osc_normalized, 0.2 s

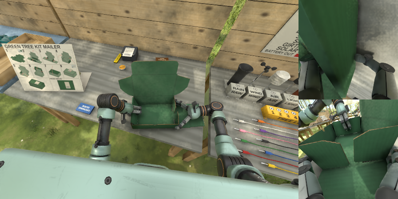R 456 -96 31, -13 97 -19, 98 11 -14, 126, tips 0 -92 134, 12 98 131, -12 97 132. L 441 131 21, 27 -37 -89, -2 92 -39, 22, tips 0 22 130, 12 -18 129, -12 -17 128. Base. Head 7 56. Camera 123 7 660, 55 7 -83, 12 -99 0

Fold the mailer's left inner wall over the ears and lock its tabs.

[0.000, 0.000, 0.000, 0.000, 0.000, 0.000, -1.00, 0.000, 0.000, 0.000, 0.000, 0.000, 0.000, 0.000, 0.000, 0.000, -0.002, -0.005, -0.040, 0.062, 0.004, 0.016, 0.92, 0.000, -0.019, -0.015, 0.000, 0.007, -0.001, 0.000, 0.014, -0.003, 0.000, 0.000, 0.000, 0.000, 0.000]
